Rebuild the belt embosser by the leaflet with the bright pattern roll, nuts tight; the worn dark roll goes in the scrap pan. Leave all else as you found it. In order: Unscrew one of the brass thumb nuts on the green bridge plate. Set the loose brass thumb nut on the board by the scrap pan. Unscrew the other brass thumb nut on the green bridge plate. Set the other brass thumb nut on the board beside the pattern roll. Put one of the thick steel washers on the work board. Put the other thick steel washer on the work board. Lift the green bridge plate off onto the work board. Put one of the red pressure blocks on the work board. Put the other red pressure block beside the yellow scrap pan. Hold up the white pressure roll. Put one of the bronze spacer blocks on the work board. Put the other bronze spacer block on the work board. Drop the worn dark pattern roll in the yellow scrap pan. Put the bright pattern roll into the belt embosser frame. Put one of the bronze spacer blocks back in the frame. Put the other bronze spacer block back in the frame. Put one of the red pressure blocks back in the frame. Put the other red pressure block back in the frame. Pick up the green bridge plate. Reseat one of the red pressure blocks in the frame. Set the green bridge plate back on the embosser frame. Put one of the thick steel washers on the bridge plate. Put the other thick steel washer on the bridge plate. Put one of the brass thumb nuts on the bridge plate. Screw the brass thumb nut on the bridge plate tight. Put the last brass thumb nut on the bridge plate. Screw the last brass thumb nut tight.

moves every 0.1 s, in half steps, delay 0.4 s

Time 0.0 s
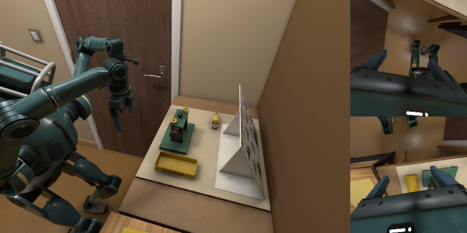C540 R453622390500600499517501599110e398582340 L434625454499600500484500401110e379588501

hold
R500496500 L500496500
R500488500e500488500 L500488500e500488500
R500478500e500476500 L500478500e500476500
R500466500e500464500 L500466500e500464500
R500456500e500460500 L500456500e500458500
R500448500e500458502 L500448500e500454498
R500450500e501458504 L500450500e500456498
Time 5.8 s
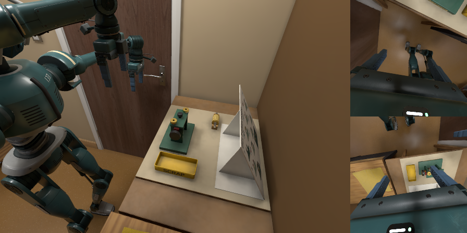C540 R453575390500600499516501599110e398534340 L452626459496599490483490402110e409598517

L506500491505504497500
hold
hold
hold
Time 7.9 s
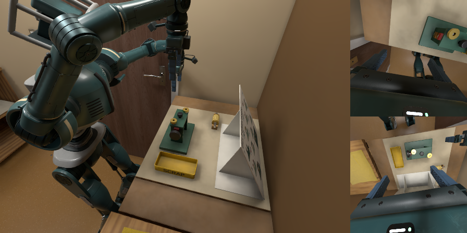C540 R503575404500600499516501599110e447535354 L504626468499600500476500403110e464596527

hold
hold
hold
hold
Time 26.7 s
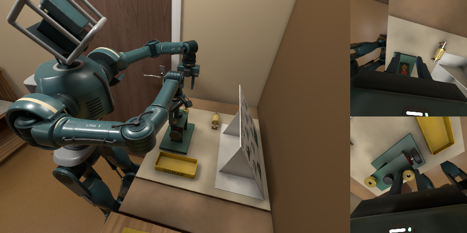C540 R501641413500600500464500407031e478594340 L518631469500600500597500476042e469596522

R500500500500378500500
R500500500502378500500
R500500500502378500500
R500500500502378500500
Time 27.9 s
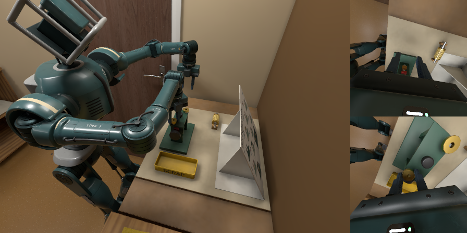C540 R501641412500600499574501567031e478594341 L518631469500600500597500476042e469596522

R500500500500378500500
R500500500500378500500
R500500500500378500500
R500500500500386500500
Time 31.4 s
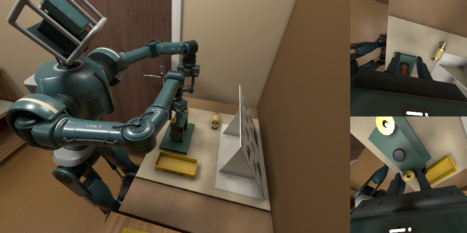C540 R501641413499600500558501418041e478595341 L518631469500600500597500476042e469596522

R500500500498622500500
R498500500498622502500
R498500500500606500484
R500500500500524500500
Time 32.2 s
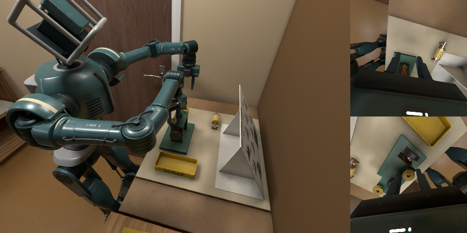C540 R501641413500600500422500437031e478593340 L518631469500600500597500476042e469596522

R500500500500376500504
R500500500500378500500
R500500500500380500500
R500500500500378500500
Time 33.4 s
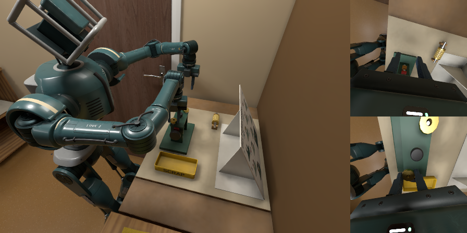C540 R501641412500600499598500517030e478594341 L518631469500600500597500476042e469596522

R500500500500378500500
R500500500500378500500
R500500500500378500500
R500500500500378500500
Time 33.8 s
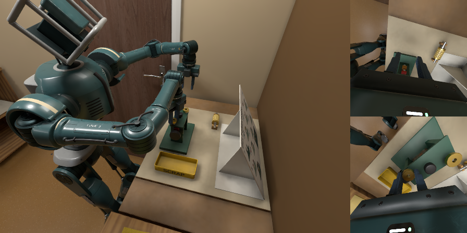C540 R501641412500600499549501587030e478594341 L518631469500600500597500476042e469596522

R500500500500378500500
R500500500500378500500
R500500500500386500500
R500500500500428500500
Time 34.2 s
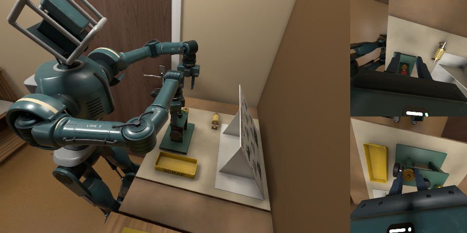C540 R501641413500600499463501593030e478594341 L518631469500600500597500476042e469596522

R500500500500472500500
hold
hold
R500500500500550500511
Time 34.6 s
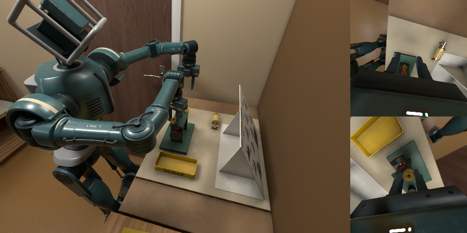C540 R501641413500600500410501543030e478594340 L518631469500600500597500476042e469596522

R500500500500598500500e500508500
R500500500500620500500
R500500500500620500500
R500500500500622500500
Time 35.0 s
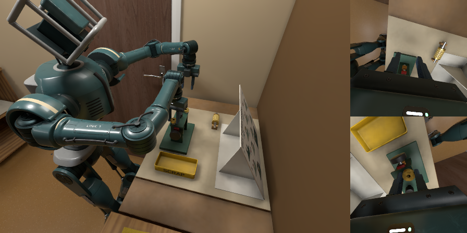C540 R501641413501600500415501552033e478594340 L518631469500600500597500476042e469596522

R500500500500624500500
R500500500500622502500
R500500500500620502500
R500500500500620500500
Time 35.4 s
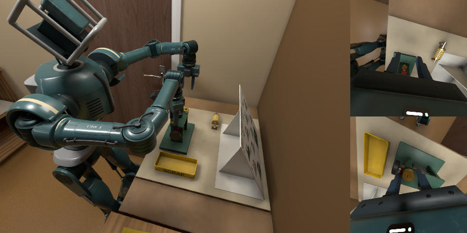C540 R501641413501600499486501599041e478595341 L518631469500600500597500476042e469596522

R500500500500622500500
R500500500500624500500
R500500500500622500500
R500500500500622500500
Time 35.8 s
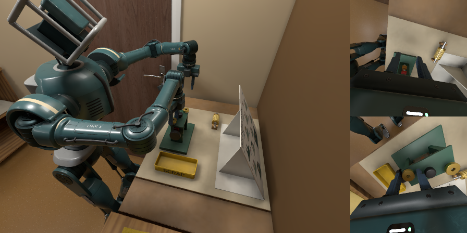C540 R501641413499600499568501574041e478595341 L518631469500600500597500476042e469596522

R500500500500622500500
R500500500500620500500
R500500500500620500500
R500500500500622500500
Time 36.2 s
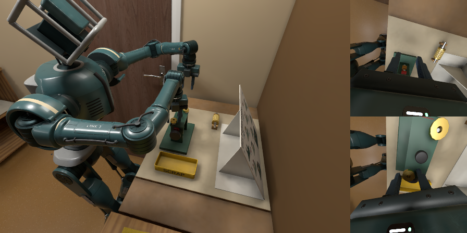C540 R501641413499600500600501493041e478595341 L518631469500600500597500476042e469596522

R500500500500622500500
R500500500500622502500
R500500500500622502500
R500500500498620500500
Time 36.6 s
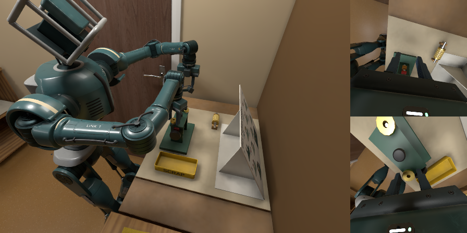C540 R501641413500600500557501418041e478594340 L518631469500600500597500476042e469596522

R500500500498622500500
R500500500500622500500
R500500500500606500484
R500500500500524500500
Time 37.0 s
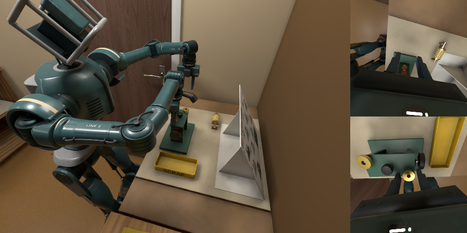C540 R501641413500600500473500404041e478593340 L518631469500600500597500476042e469596522

R500500502500434500500
R500500500500388500500
R500500500500380500500
R500500500500378500493
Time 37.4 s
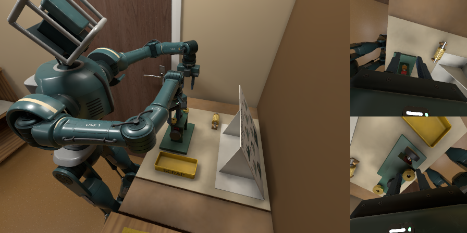C540 R501641413500600500423500436032e478593340 L518631469500600500597500476042e469596522

R500500500500376500504
R500500500500378500500
R500500500500380500500
R500500500500378500500
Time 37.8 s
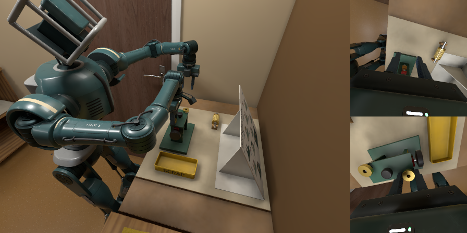C540 R501641413500600500496500400031e478593340 L518631469500600500597500476042e469596522

R500500500500376500500
R500500500500376500500
R500500500500378500500
R500500500500378500500
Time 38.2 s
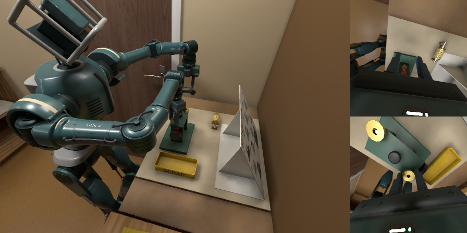C540 R501641413500600500575500434031e478594341 L518631469500600500597500476042e469596522

R500500500500378500500
R500500500500378500500
R500500500500378500500
R500500500500378500500
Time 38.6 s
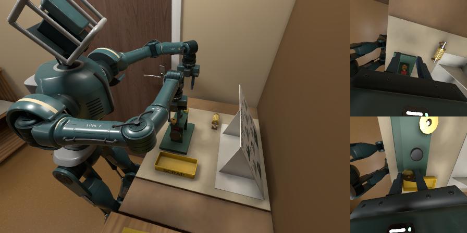C540 R501641413500600499598500517031e478594341 L518631469500600500597500476042e469596522

R500500500500378500500
R500500500500378500500
R500500500500378500500
R500500500500378500500
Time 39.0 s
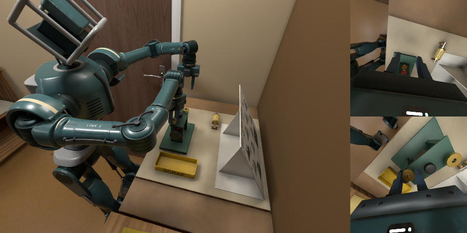C540 R501641413500600499548501588031e478594341 L518631469500600500597500476042e469596522

R500500500500378500500
R500500500500378500500
R500500500500386500500
R500500500500428500500
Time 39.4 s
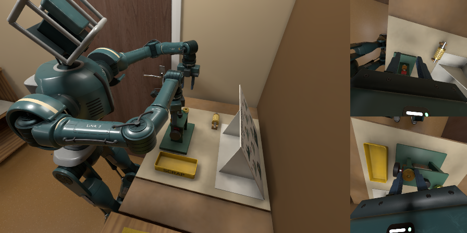C540 R501641413501600499462501593031e478594341 L518631469500600500597500476042e469596522

R500500500500472500500
hold
hold
R500500500500550500510
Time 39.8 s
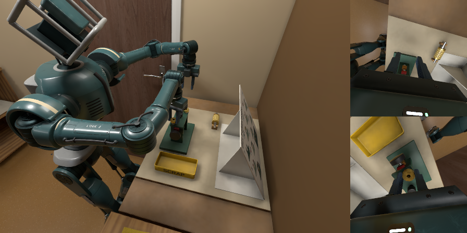C540 R501640413501600500409501542031e478594340 L518631469500600500597500476042e469596522

R500500500500600500500e500508500
R500500500500620500500
R500500500500622502500
R500498500500622502500
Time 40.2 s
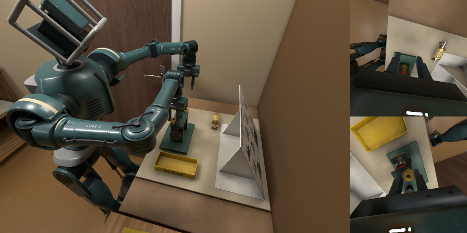C540 R501640413501600500415501552032e478594340 L518631469500600500597500476042e469596522

R500500500500622500500
R500500500500622500500
R500500500500620500500
R500500500500622500500
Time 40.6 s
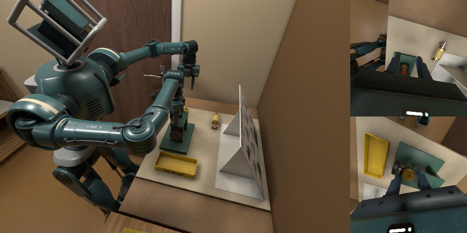C540 R501640413500600499486501599041e478595341 L518631469500600500597500476042e469596522

R500500500500622500500
R500500500500620500500
R500500500500622500500
R500500500500624500500
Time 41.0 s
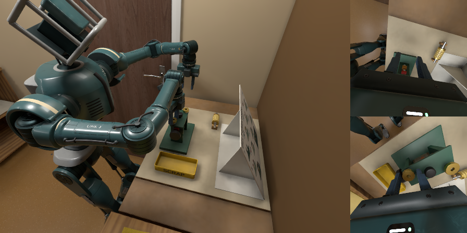C540 R501640413500600500568501573041e478595341 L518631469500600500597500476042e469596522

R500500500500622502500
R500500500500622502500
R500500500500622500500
R500500500500622500500
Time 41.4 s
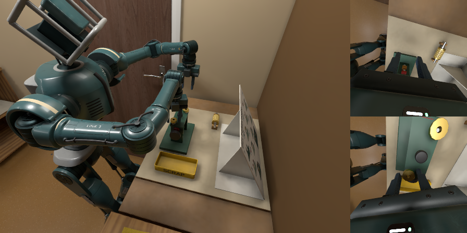C540 R501640413500600500600500493041e478594341 L518631469500600500597500476042e469596522

R500500500500622500500
R500500500498622500500
R500500500498622500500
R500500500500622500500
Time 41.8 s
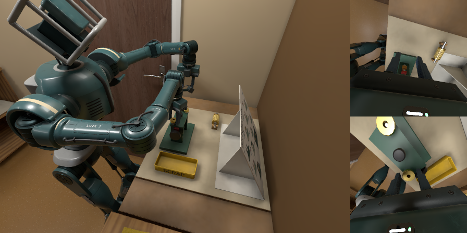C540 R501640413499600500557501418041e478594340 L518631469500600500597500476042e469596522

R500500500500622500500
R500500500500622500500
R500500500500606500484
R500500500500522500500
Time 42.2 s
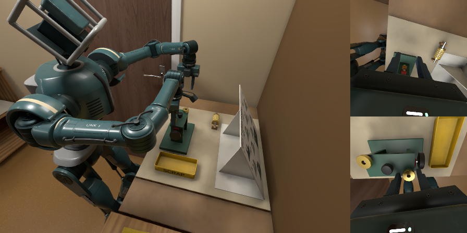C540 R501640413500600500472500404041e478593340 L518631469500600500597500476042e469596522

R500500500500434500500
R500500502500388500500
R500500502500378500500
R500500500500378500493
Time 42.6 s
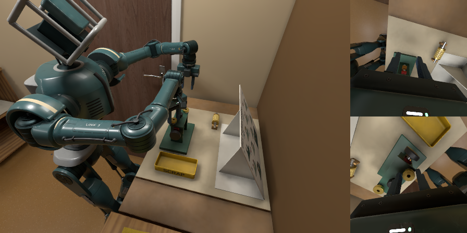C540 R501640412500600500422501437032e478592340 L518631469500600500597500476042e469596522

R500500500500378500500
R500500500500378500500
R500500500500378500500
R500500500500378500500
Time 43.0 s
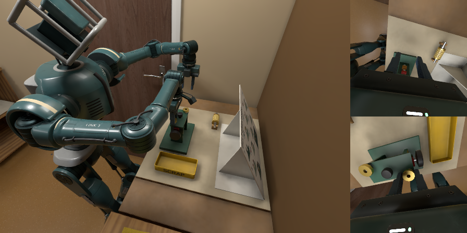C540 R501640413500600500496500400031e478593340 L518631469500600500597500476042e469596522

R500500500500378500500
R500500500500378500500
R500500500500376500500
R500500500500378500500
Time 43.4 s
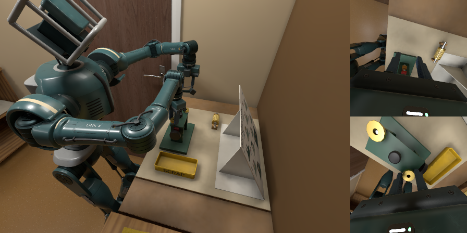C540 R501640413500600500575500434031e478593340 L518631469500600500597500476042e469596522

R500500500500378500500
R500500500500378500500
R500500500500378500500
R500500500500378500500
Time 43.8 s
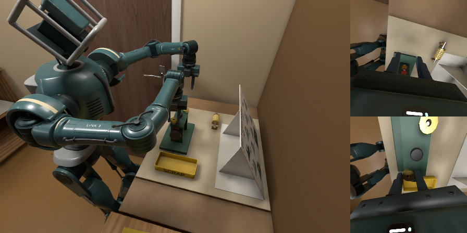C540 R501640413500600499598501517031e478594341 L518631469500600500597500476042e469596522

R500500500500378500500
R500500500500378500500
R500500500500378500500
R500500500500378500500
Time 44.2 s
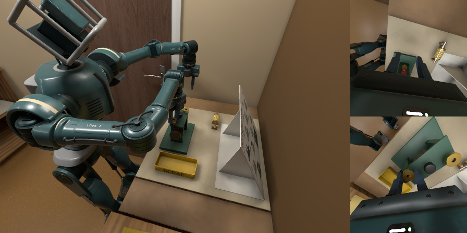C540 R501640413500600499549501587031e478594341 L518631469500600500597500476042e469596522

R500498500500380500500
R500496500500378500500
R500494500500386500500
R500496500500426500500
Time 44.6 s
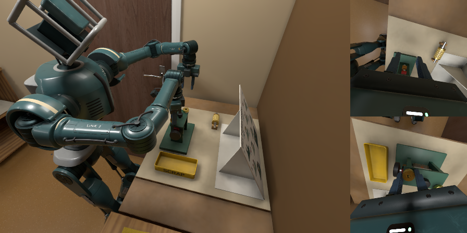C540 R501640413501600499463501593031e478594341 L518631469500600500597500476042e469596522

hold
R500500500500496500500
hold
R500496500 L500500498500504500500
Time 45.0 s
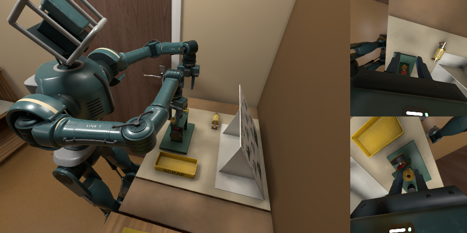C540 R501639413501600500410501543031e478594340 L518631469500600500597500476042e469596522

R500476500 L500500486500526500500
R498456498500504500500 L500502470500554500500
R489460491500522500500 L498502451500586500500e523494479
R480482482500548500500 L495500439500608500500
R471516476500578502500e497514473 L496500433500618500500
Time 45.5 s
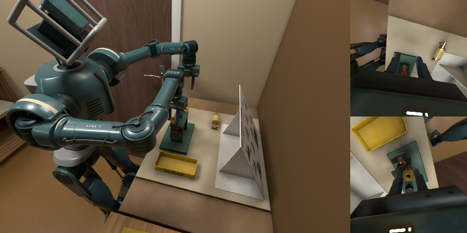C540 R501639413501600500409501541031e478593341 L518631469500600500596500473042e470596522

R467544474500602502500e496528467 L496502431500622500500
R463564471500610502500e495536461 L498502433500620500500e533486460
R462572467500612500500e491538459 L498500433500620500500e531478459
R458574465500614500500 L496500433500620500500
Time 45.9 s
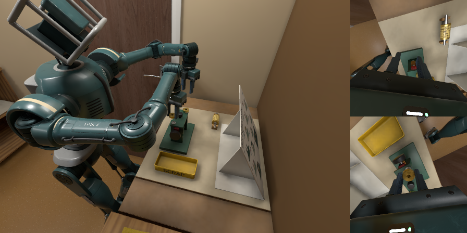C540 R498633410501600500421501562031e478591337 L517631458500600500560500420042e476596516

R458574467500616500500 L496504435500616500500
R460574467500616502500 L498502449500592500500
R459572469500614502500 L498500468500560500500
R463566471500612500500 L498500482500534500500
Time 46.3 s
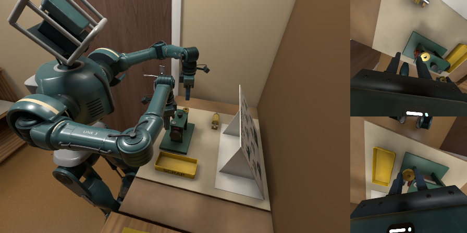C540 R490646404500600499489501599031e476599328 L517631444500600500476500403042e483593507

R471560476498602500500 L499500492500516500500
R480562483500566500500
R485564488
R493546493500504500500
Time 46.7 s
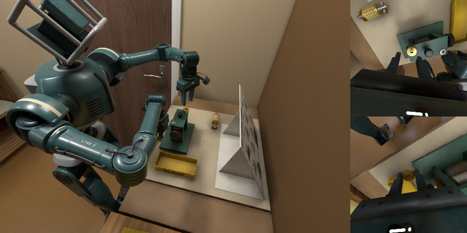C540 R482662397500600500567501574031e472609321 L516632434500600500426500433042e487594501

R498522498
hold
R500502502
hold
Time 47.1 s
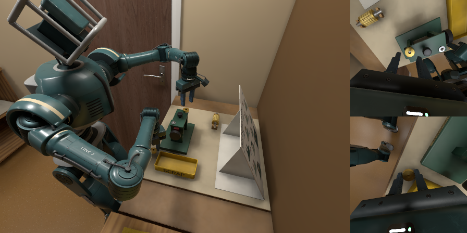C540 R478675393500600500590501543031e470616318 L516632434500600500423500436042e487594501

hold
R500500500
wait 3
R500500500500500500511 L498506498
L495514495
L496530498
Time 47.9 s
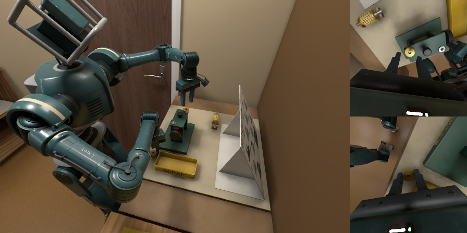C540 R478676393500600500590500543031e470616318 L516632434500600500423500436042e487594501

R500496500 L498542500
R500472502 L500544500
R500446502 L500536500
R500432500 L500522500
R500434500 L500512500498500500480
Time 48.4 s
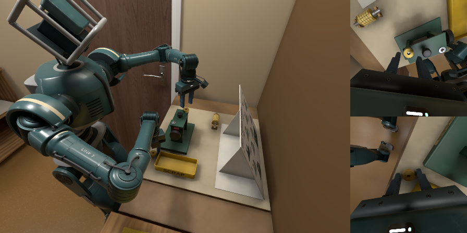C540 R478676393500600500590500543042e470616318 L515636433500600500423500436042e487596501

R500458500
R500486500
hold
L500500502500492500500
